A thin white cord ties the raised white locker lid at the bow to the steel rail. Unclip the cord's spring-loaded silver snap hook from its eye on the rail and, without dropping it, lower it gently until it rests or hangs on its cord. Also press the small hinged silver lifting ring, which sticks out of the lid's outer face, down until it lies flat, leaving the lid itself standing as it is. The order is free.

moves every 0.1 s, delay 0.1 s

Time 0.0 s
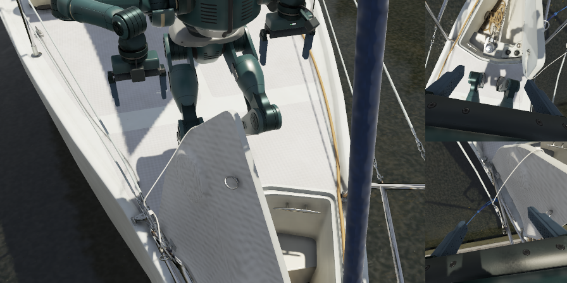C543 R452664466500600499597500525110e400622520 L546648490500600501403500476110e595605545

hold
R500503500 L500503500
R500510500e500509500 L500509500e500509500
R500517500e500517500 L500517500e500517500
R500519500e500521500 L500519500e499521500
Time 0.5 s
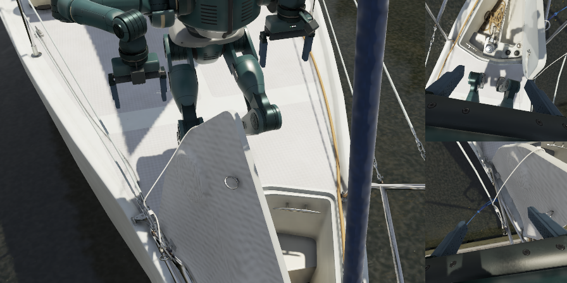C543 R452667466500600499597500525110e400623520 L546651490500600501403500476110e595606545

R500513500e500515500 L500514500e499515500
R500506500
hold
hold
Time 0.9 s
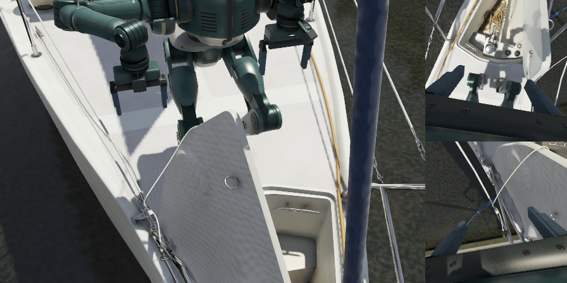C543 R452671466500600499597500525110e400629520 L546656490500600501403500475110e595612545

hold
hold
R503503499502503499460
R507508498504507497460
R512514495507514494460
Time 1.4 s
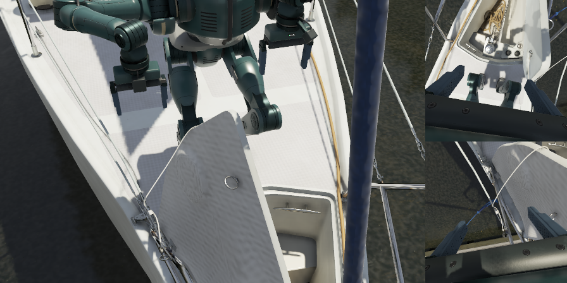C543 R453672466501600500597499524107e400629519 L546656490500600501403500476110e595612545

R517520493510520492460
R523525491514526489460
R527529489516529487460
R529530488517531486460
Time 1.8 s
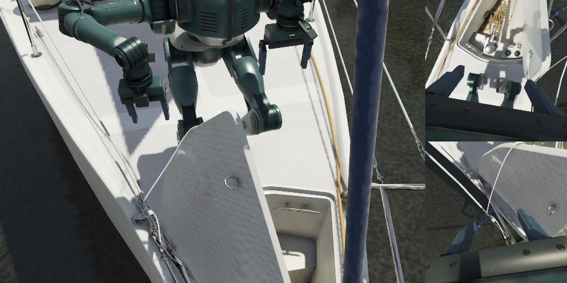C543 R460679463514598512599487497071e405633515 L546656490500600501403500476110e595612545

R529530487517532487460
R529530487517532487460
R529530486517532486460e508521492
R529529485516532486465e506520494
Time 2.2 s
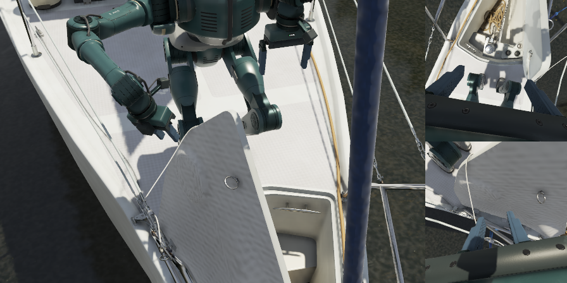C543 R472692458541588524583476449035e410641509 L546656490500600501403500476110e595612545

R529528483516533487500
R529529483517533486500
R528529483517532486500
R527529482516532486500
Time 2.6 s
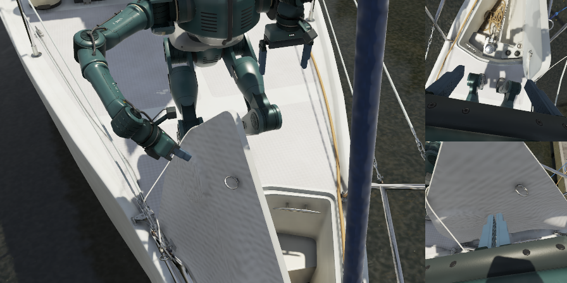C543 R484704451567572519545481413000e413651507 L546656490500600501403500476110e595612545

R527527482516531487500
R523525484514528488500
R520521486512524490500
R513515490508517493500
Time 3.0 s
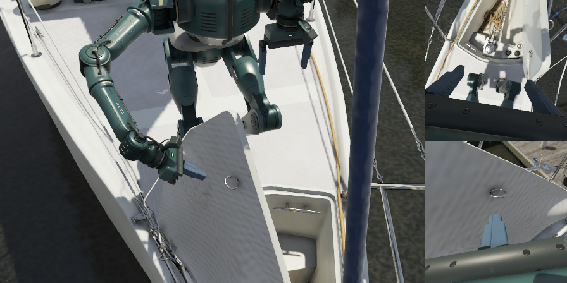C543 R495715444584555500501499400000e414662507 L546656490500600501403500476110e595612545

R509509494505510496500
R504504497502505498500
hold
hold
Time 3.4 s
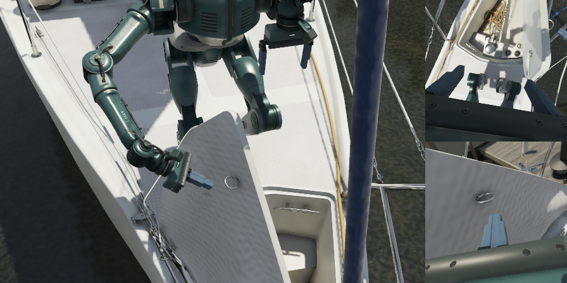C543 R499720441587549490484509402000e415666507 L546656490500600501403500476110e595612545

hold
R504501500
R509503499
R516506499
R520506498
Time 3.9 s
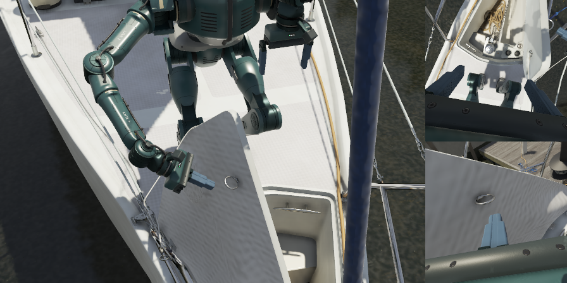C543 R500721441587549490484509402000e416667507 L546656490500600501403500476110e595612545

R520501497
R517493496e512494493
R514485497
R511480497
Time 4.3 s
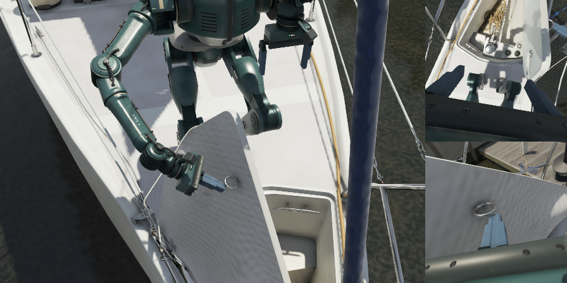C543 R508721440587549490484509402000e422667504 L546656490500600501403500476110e595612545

R511480499
R511483500
R511488502
R511491503
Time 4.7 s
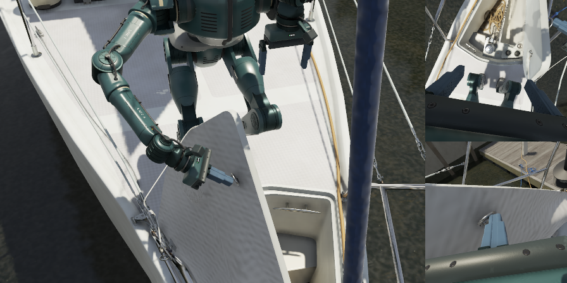C543 R513714440586549490484509402000e423663503 L546656490500600501403500476110e595612545

R511496505
R510499505
R508500504
R507501504
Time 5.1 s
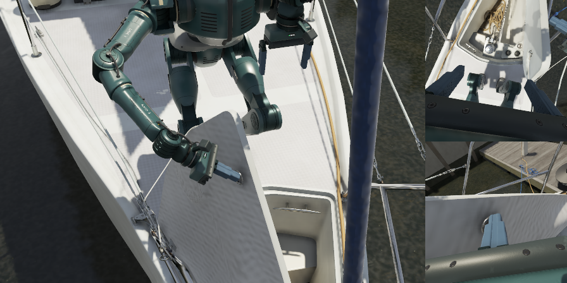C543 R517711441587549490484509402000e424661502 L546656490500600501403500476110e595612545

R505501503
R503501502
R502501502
hold
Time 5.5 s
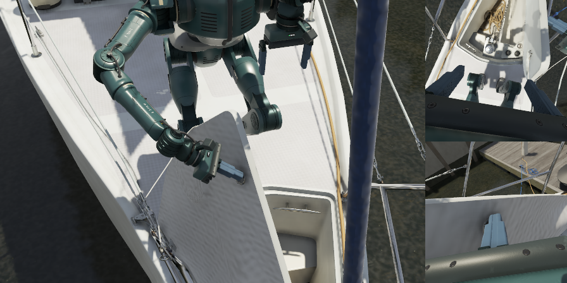C543 R519711442587549490484509402000e425661502 L546656490500600501403500476110e595612545

hold
hold
R496500499
R491500497501502500538
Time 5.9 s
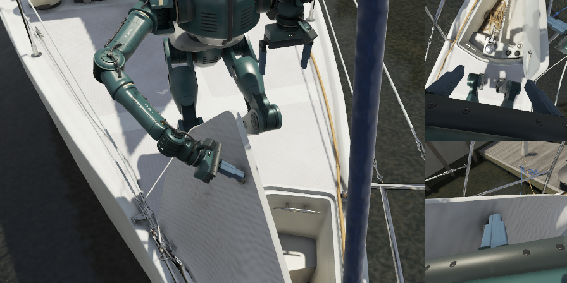C543 R520711442587549490484508402000e425661502 L546656490500600501403500476110e595612545

R480502491502506499500
R470505486504511499500
R460511479506517499500
R455516475508521498500
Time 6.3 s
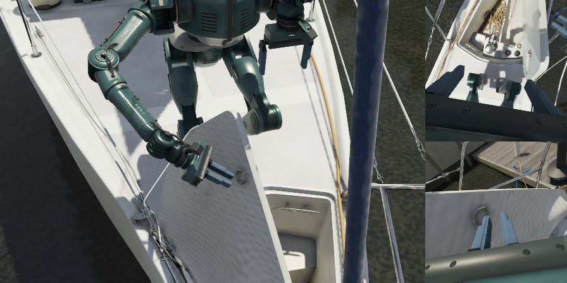C543 R510713438586549482473513405023e420662504 L546656490500600501403500476110e595612545

R452520472509523498500e484504509
R451521471509524498500e488502507
R451521472509525498500
R450521472510525498500
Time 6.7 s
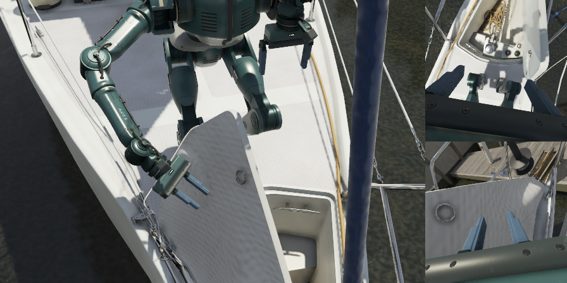C543 R490721427578550461444526421038e414663507 L546656490500600501403500476110e595612545

R451520472510524498500
R451521472509524498500
R457522474509523499500
R466522476508522499500
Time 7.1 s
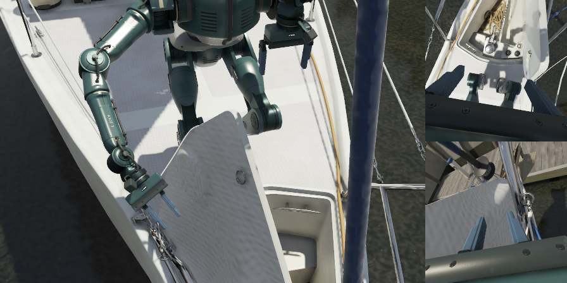C543 R470730415563554444422537449038e412665509 L546656490500600501403500476110e595612545

R481519478506518499500
R493519482505514499500
R502515485503509500500
R505512489502505500500
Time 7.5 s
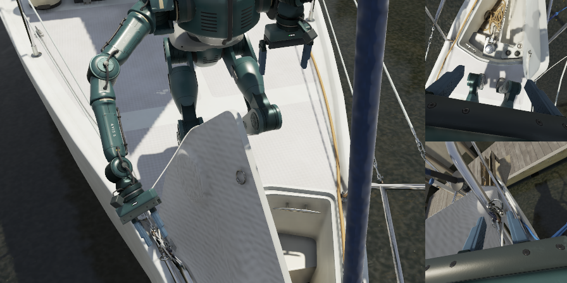C543 R463738406549559436414542473038e419668506 L546656490500600501403500476110e595612545

R505507493
R503504496
R502501498
hold
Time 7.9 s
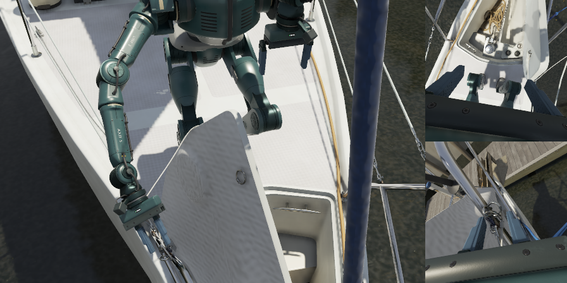C543 R465741404547560435413543475038e425672504 L546656490500600501403500476110e595612545

hold
R500500500
hold
R501502497
R502503495
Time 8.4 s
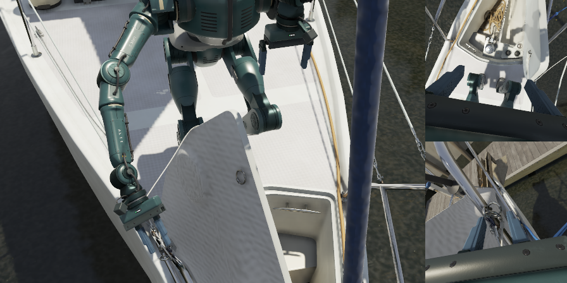C543 R465741404547559435413542475038e426672504 L546656490500600501403500476110e595612545

R503504496
R501502497
R501501499
hold
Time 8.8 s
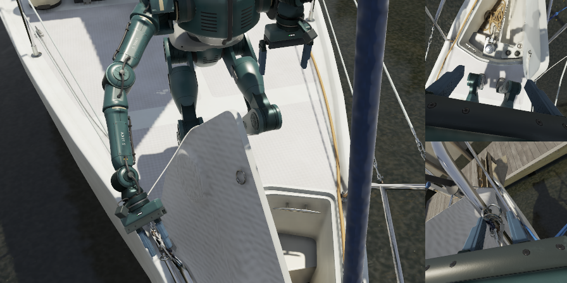C543 R466742402547560435413542475038e430674504 L546656490500600501403500476110e595612545

R500500500500500500462
hold
R500500500
hold
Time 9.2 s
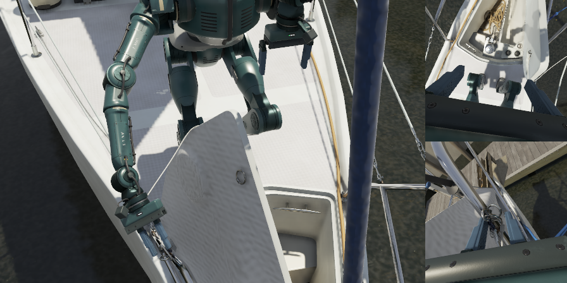C543 R466742402548560435413542475028e430674504 L546656490500600501403500476110e595612545

hold
hold
hold
hold
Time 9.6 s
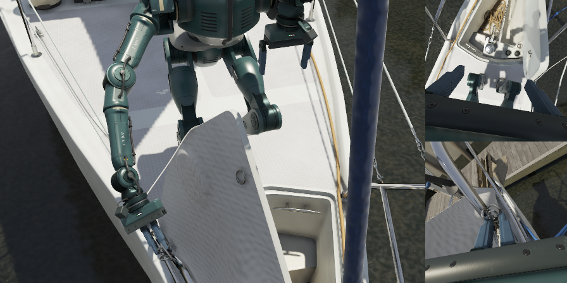C543 R466742402547560435413542475012e430674504 L546656490500600501403500476110e595612545

R500500500
R498499500
R496498500
R495496500
R495496501
R495497501
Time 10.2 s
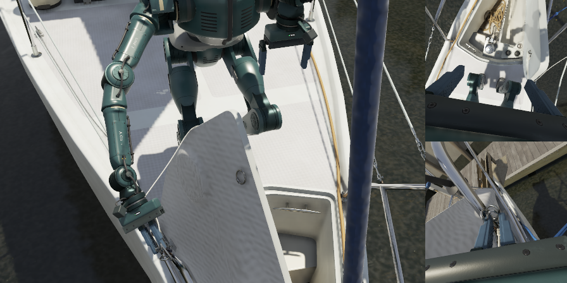C543 R464741402548559435413542475012e429674504 L546656490500600501403500476110e595612545

R495498501
R495497501
R495497502
R495498502
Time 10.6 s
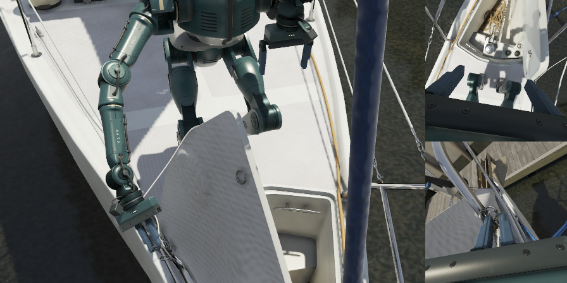C543 R462740402547559435413542475012e426673504 L546656490500600501403500476110e595612545

R495498501
R494497500
hold
hold
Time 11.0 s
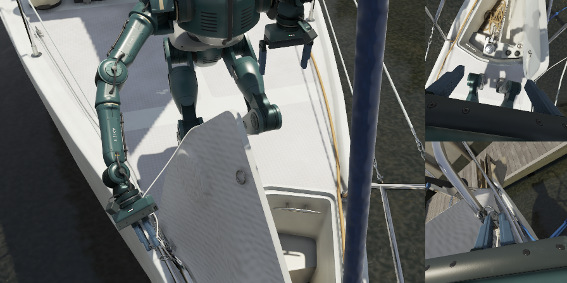C543 R460739403547560435413542475012e424672505 L546656490500600501403500476110e595612545

R500500500
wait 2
R499502502502502499500
R497504505504504497500
R494508511508506493500
R490512516513509490500
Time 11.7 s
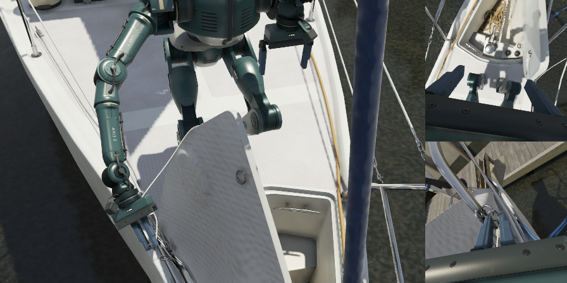C543 R459740404547560435413545479012e423671505 L546656490500600501403500476110e595612545

R486516521517512488500
R486517523519514486500
R485520526521515485500
R485521527521515485500
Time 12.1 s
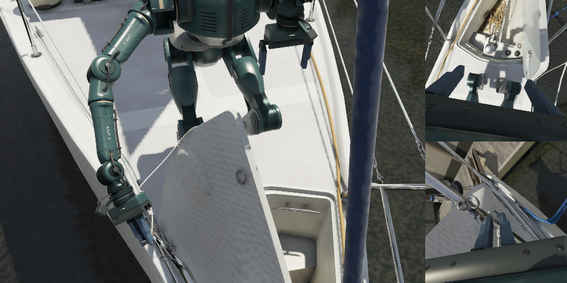C543 R454746412548566442421561504012e418669506 L546656490500600501403500476110e595612545

R485522528521514486500
R486523529521514486500e493502504
R486525530520515486500e494504503
R488526530520515486500e494508506
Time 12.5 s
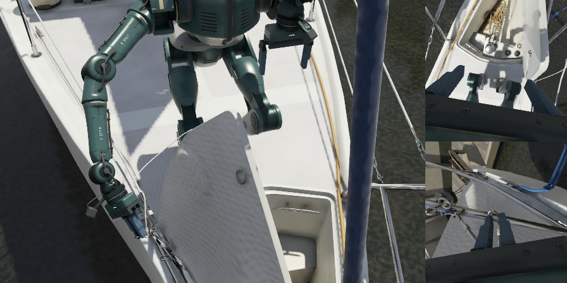C543 R448755423551572453439569539012e414670509 L546656490500600501403500475110e595612545

R489528531520515486500
R491528531520515486500
R492530532520515486500
R493530532520515487500
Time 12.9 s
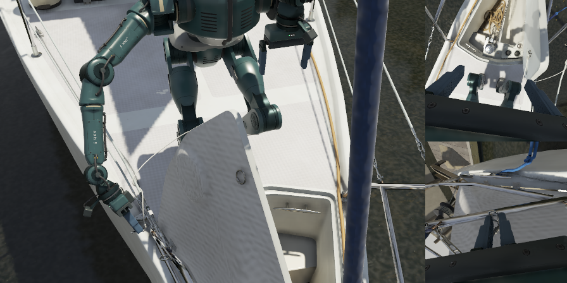C543 R444766436557573462465563569012e412674511 L546656490500600501403500476110e595612545

R494529531520515487500
R496528530520515487500
R497525528519514488500
R497522525517513489500
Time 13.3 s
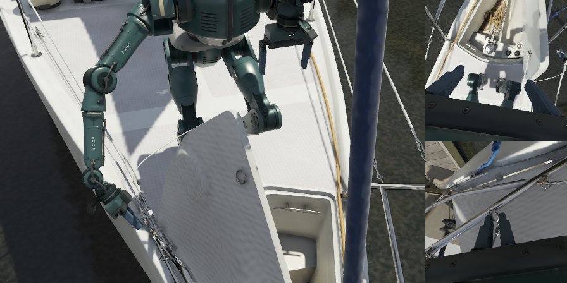C543 R441779449564571470493544590012e412683515 L546656490500600501403500476110e595612545

R497517521515511491500
R498514518512508492500
R499509512509506494500
R499506508506504497500
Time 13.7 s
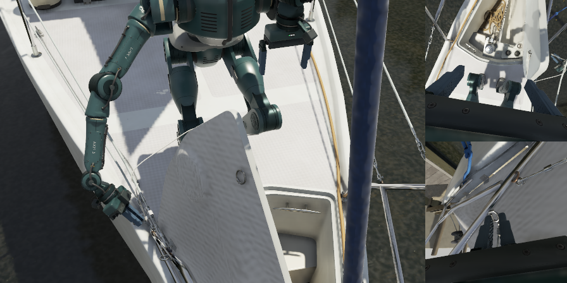C543 R440786458569568475513522597012e414691519 L546656490500600501403500476110e595612545

R499502504503502499500
hold
R500501500
R501501500500500500500
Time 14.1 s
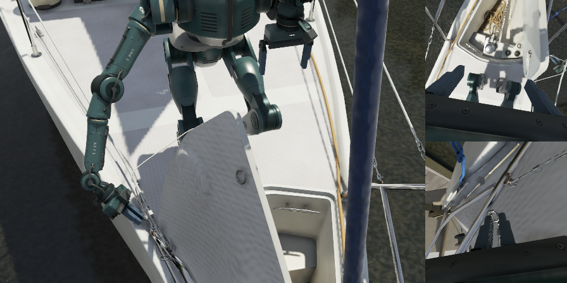C543 R439788460570567476518516597012e415693520 L546656490500600501403500476110e595612545

R501501500
R502500497
R504500493500501501500
R505500491500501502500
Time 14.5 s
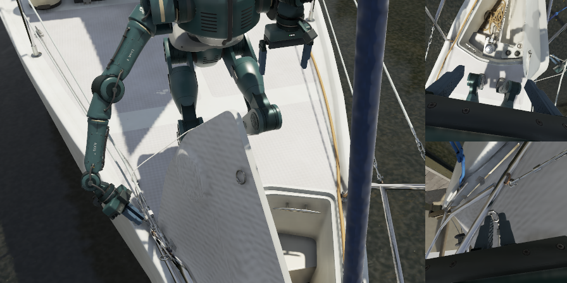C543 R440788460570567476518516597012e416694520 L546656490500600501403500476110e595612545

R505500491499501502533
R503500493
hold
R500500499
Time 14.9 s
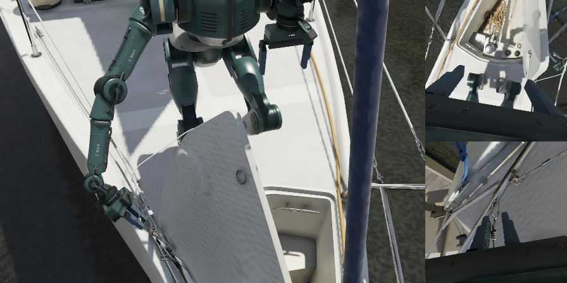C543 R442788457569568474519517597026e418694519 L546656490500600501403500476110e595612545

hold
hold
hold
R497498501
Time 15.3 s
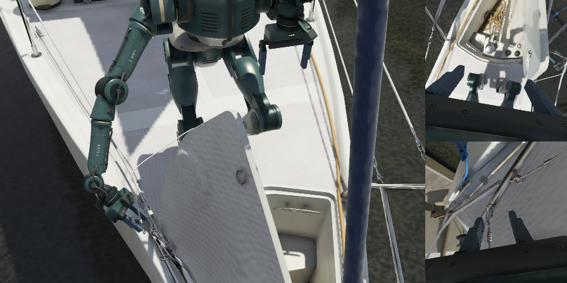C543 R442788456569568474519517597045e418694519 L546656490500600501403500476110e595612545

R493494502
R487488504
R480482506
R474477508
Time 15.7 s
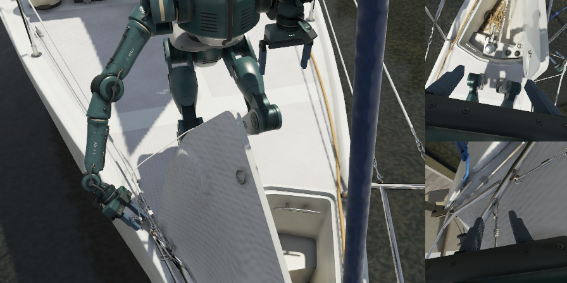C543 R439785457569568474519518597045e414691518 L546656490500600501403500476110e595612545

R471474509
R472475509
R474477508e477481512
R481482506
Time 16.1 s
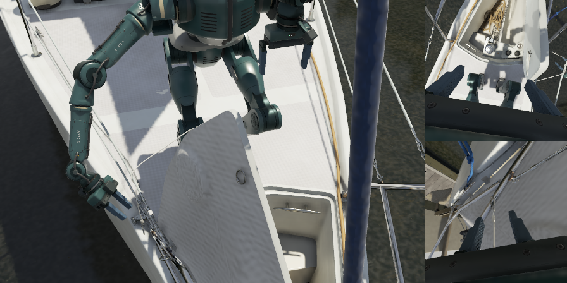C543 R428775460568568474519518597045e402679521 L546656490500600501403500476110e595612545

R487489504
R495495501
R498498500
hold
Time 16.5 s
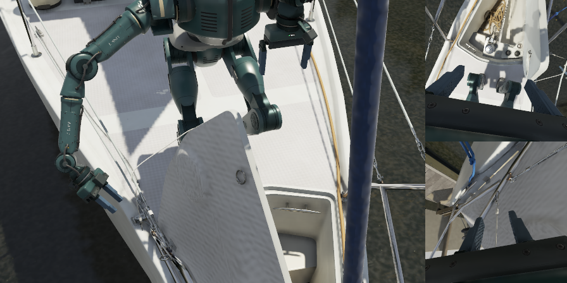C543 R422770462569568474519518597045e397675524 L546656490500600501403500476110e595612545

hold
R500500500
hold
hold
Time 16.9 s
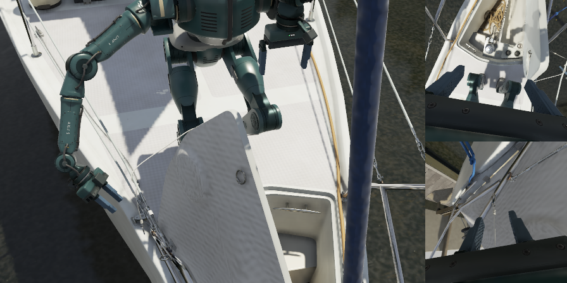C543 R422770462569568474518518597045e397675524 L546656490500600501403500476110e595612545

hold
hold
hold
hold
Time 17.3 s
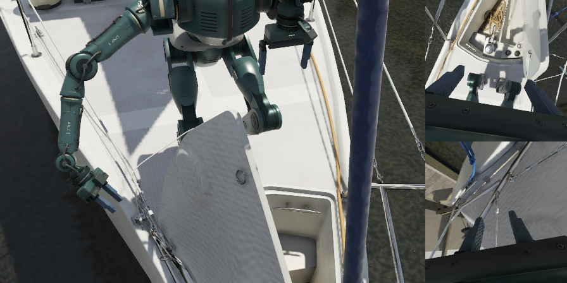C543 R422770462569568474518518597045e397675524 L546656490500600501403500476110e595612545

hold
hold
hold
hold
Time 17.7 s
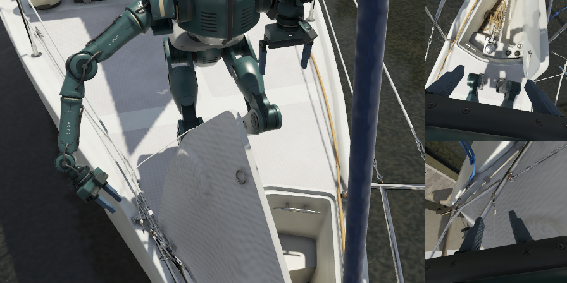C543 R422770462569568474518518597045e397675524 L546656490500600501403500476110e595612545

hold
hold
hold
hold
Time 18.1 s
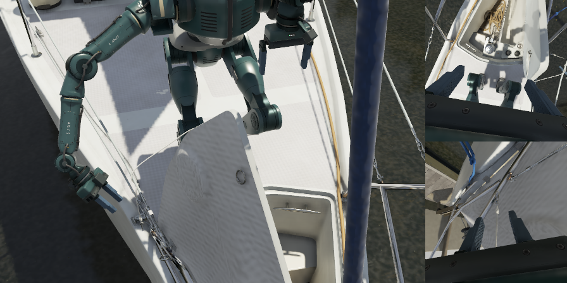C543 R422770462569568474518518597045e397675524 L546656490500600501403500476110e595612545

hold
hold
hold
hold
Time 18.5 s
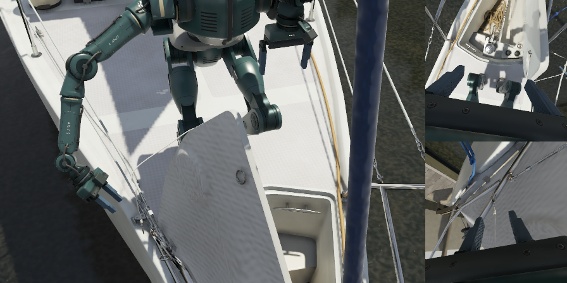C543 R422770462569568474518518597045e397675524 L546656490500600501403500476110e595612545

hold
hold
hold
hold
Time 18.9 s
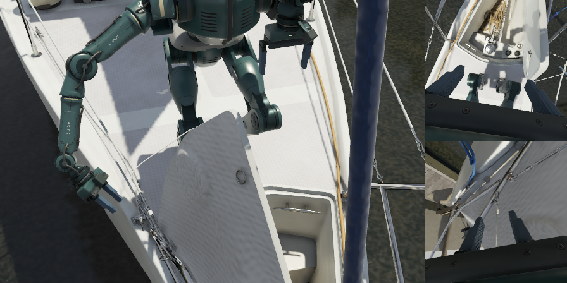C543 R422770462569568474518518597045e397675524 L546656490500600501403500476110e595612545

hold
hold
hold
hold
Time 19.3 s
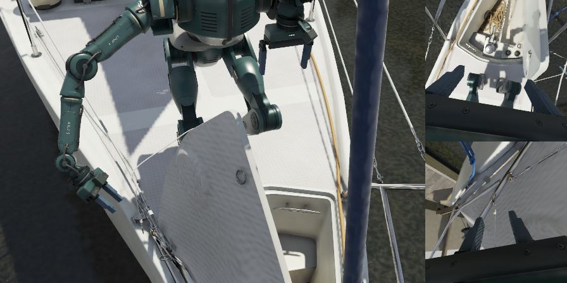C543 R422770462569568474518518597045e397675524 L546656490500600501403500476110e595612545

hold
hold
hold
hold
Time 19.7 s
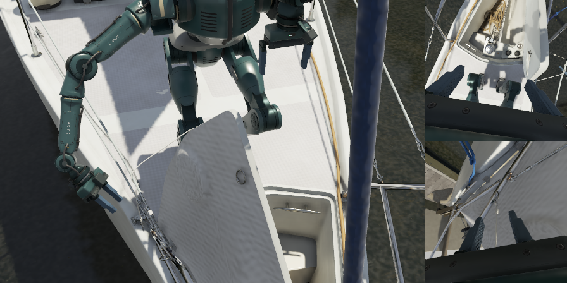C543 R422770462569568474518518597045e397675524 L546656490500600501403500476110e595612545

hold
hold
hold
hold
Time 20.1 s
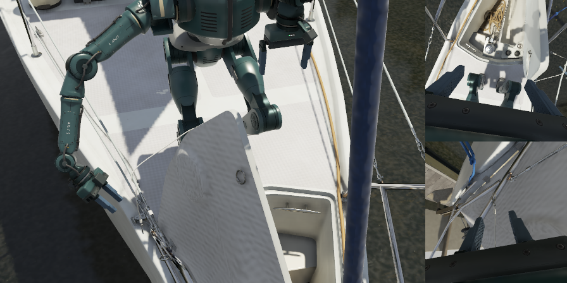C543 R422770462569568474518518597045e397675524 L546656490500600501403500476110e595612545

hold
hold
hold
hold
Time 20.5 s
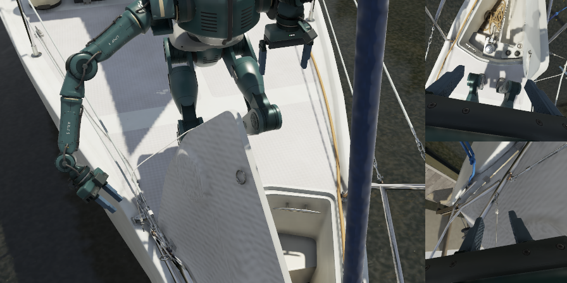C543 R422770462569568474518518597045e397675524 L546656490500600501403500476110e595612545

hold
hold
hold
hold
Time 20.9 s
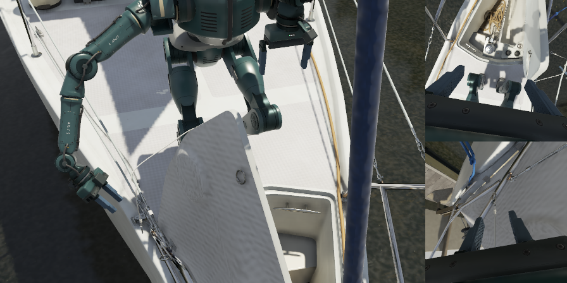C543 R422770462569568474518518597045e397675524 L546656490500600501403500476110e595612545

hold
hold
hold
hold
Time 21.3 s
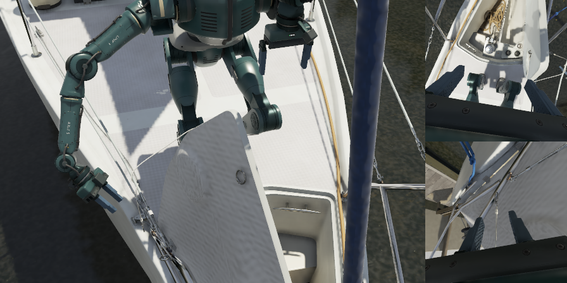C543 R422770462569568474518518597045e397675524 L546656490500600501403500476110e595612545

hold
hold
hold
hold
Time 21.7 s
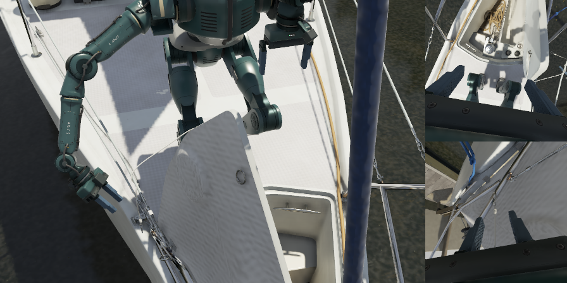C543 R422770462569568474518518597045e397675524 L546656490500600501403500476110e595612545

hold
hold
hold
hold
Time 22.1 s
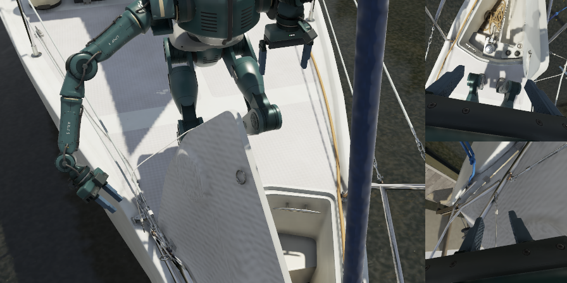C543 R422770462569568474518518597045e397675524 L546656490500600501403500476110e595612545

hold
hold
hold
hold
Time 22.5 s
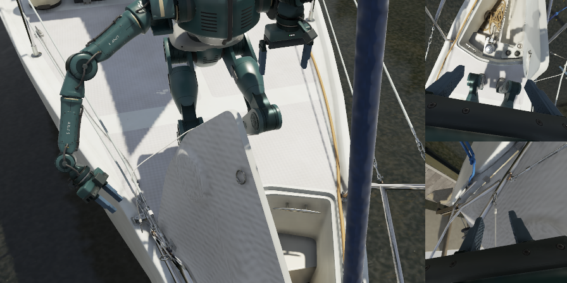C543 R422770462569568474518518597045e397675524 L546656490500600501403500476110e595612545

hold
hold
hold
hold
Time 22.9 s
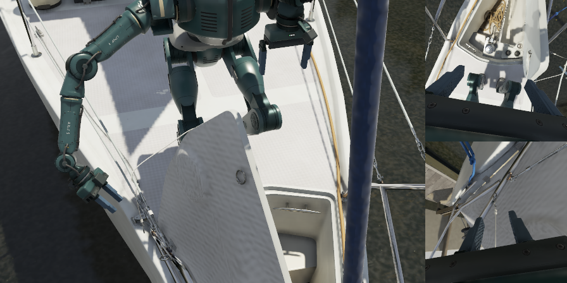C543 R422770462569568474518518597045e397675524 L546656490500600501403500476110e595612545

done
